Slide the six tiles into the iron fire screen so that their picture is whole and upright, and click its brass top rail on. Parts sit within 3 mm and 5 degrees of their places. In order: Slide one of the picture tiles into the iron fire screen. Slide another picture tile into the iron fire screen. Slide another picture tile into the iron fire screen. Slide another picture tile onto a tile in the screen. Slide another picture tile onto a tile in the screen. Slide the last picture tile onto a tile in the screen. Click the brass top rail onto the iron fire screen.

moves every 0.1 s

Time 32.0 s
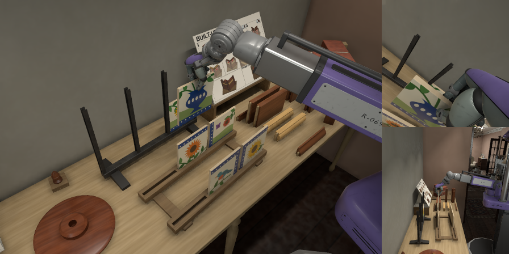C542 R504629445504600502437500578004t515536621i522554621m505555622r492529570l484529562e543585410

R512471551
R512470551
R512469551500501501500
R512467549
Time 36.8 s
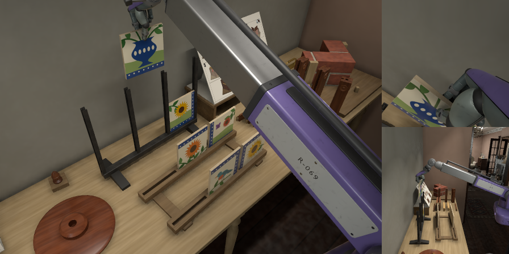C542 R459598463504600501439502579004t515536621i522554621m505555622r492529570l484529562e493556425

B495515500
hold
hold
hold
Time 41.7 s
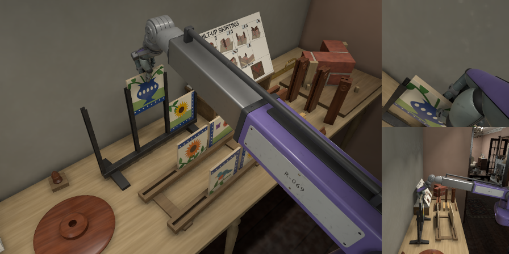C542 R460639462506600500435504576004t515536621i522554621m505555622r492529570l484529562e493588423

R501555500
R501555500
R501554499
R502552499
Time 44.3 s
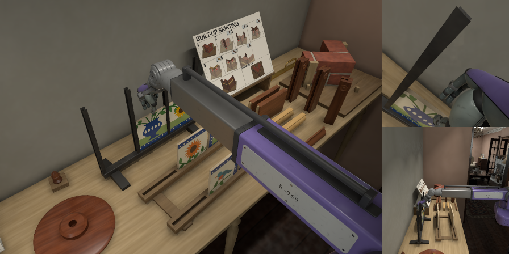C542 R460667462506600501435503576031t515524622i523570623m506571623r491531575l482531567e493615422

R501440500r500501502
R502440499l500501502
R502440499r500500501l500501502
R504441499
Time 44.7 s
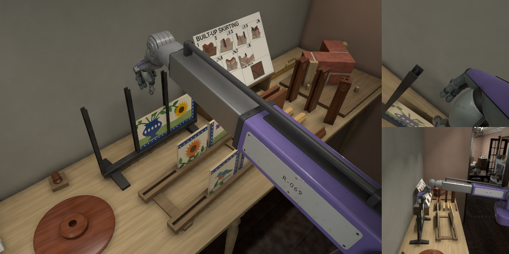C542 R460644462506600501435503576034t515523622i523572623m507572623r491531577l482532569e493595423

R515448500
R529457500501500500500l501500501
R544474501
R553490502502500501500
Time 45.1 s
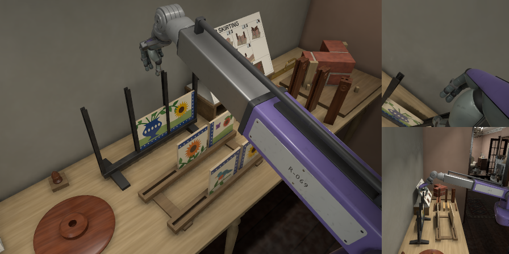C542 R469627462506600502435503576034t515523622i523572623m507572623r492531578l482532570e501581422

R557507504l500500501
R556519505
R550529505
R547536505501501499500
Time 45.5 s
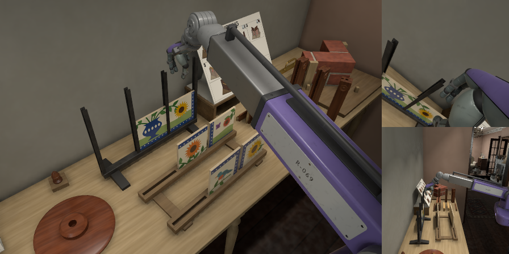C542 R490633464505600503435501576034t515523622i523572623m507572623r492531578l482532570e520587422

R544539505
R542540505
R542540506
R542540506501500499500
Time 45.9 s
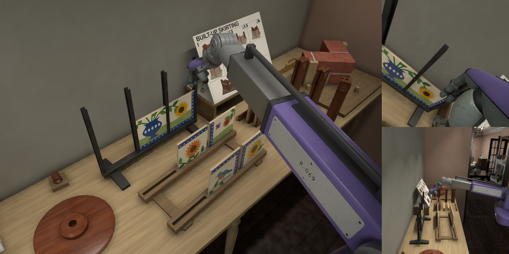C542 R507649467506600504436501577034t515523622i523572623m507572623r492531578l482532570e535601422

R542539505
R541537504501501499500
R538534504501501500500
R532530503
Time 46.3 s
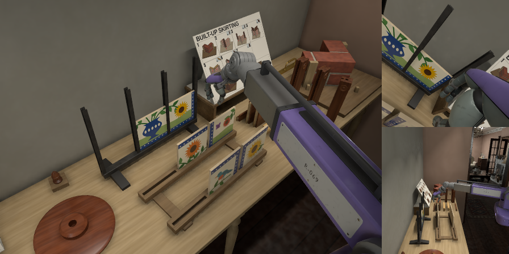C542 R523665469506600505436500577034t515523622i523572623m507572623r492531578l482532570e548614423

R524525503
R517521502
R510515501
R505510499
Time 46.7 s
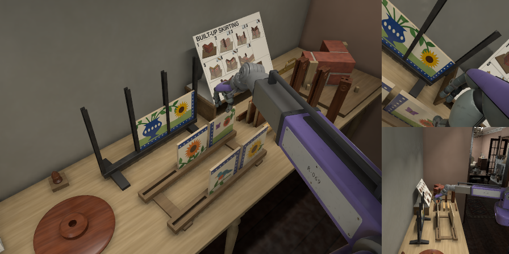C542 R530674470506600505436500577034t515523622i523572623m507572623r492531578l482532570e554622424

R502504499
hold
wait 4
R500500500
hold
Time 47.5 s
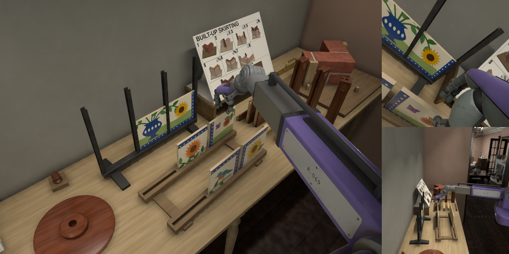C542 R531675470506600505436500577034t515523622i523572623m507572623r492531578l482532570e554623424

hold
R500499499
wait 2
R501504499t500503500i500495500m500497500
R501509498t500504500i500494500m500496500
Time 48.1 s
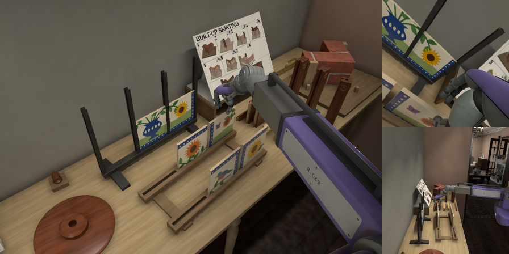C542 R530676470506600505436500577033t515523622i523571623m507571623r492531578l482532570e554623424

R501517498t500504500i500494500m500496500
R500521498t500504500i500493499m500496500
R500521499t500504500i500494499m500496500
R501518499i500495499m500496500
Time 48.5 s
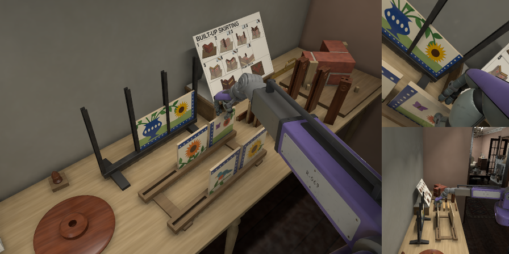C542 R530684470506600505436500577021t515528622i523562623m506566623r492531578l482532570e554630424

R501512499t500504500m500496500
R501507499t500504500m500496500
R500503499t500504500m500495500
Rt500504500m500495500
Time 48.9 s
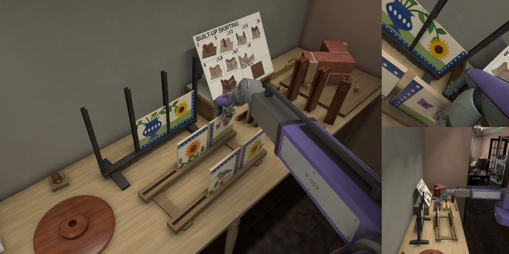C542 R530688469506600505436500577013t515533622i523560622m506561623r492531578l482532570e554633424

Rt500504500m500495500
Rt500504500i500504501m500495500
R501499500t500499500m500497500
Rt501509497i500499500m499496498r500500498l501500499
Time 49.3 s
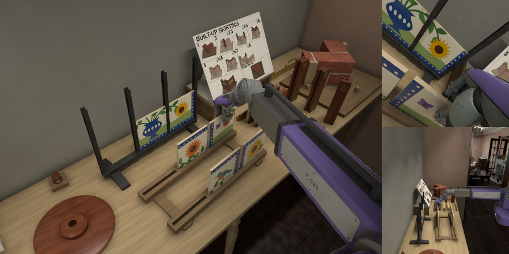C542 R530688470506600505436500577011t515534622i523563623m507557623r492531578l482532570e554633424

Rt503520491i499491498m499491495r500499496l501499497
Rt504528486i498486496m499487493l502499496
Rt503524488m499486492r500499496l502499496
R501499499t503524488i499491497m498482491r500499496l502500496
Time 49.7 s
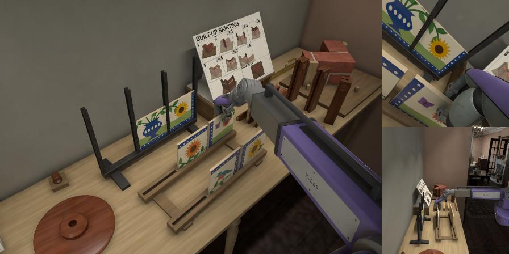C542 R530688470506600505436500577004t515539621i523557622m507558623r492530575l483531566e554633424

Rr500499496l501499496
Rr500499496l501499496
R501499499500501500500r500499496l501499496
Ri498492498r500499496
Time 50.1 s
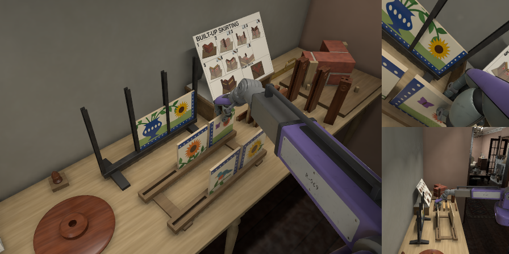C542 R530688470506600505436500577004t516538621i523556621m508557623r492529570l484530561e554633424

Rr500499496l501500498
Rr500499496l500501498
Rm497486493l501500504
Ri499493498
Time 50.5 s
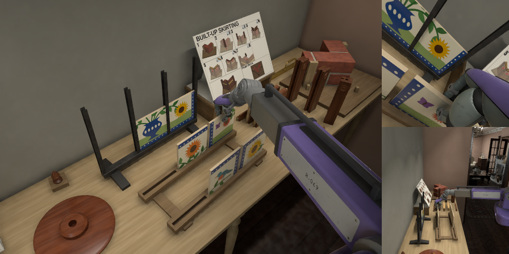C542 R530688469506600505437500577004t515538621i523556621m507557623r492528567l484530560e554633423

Rl501500504
Rl501500504
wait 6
R501492500
R500483500
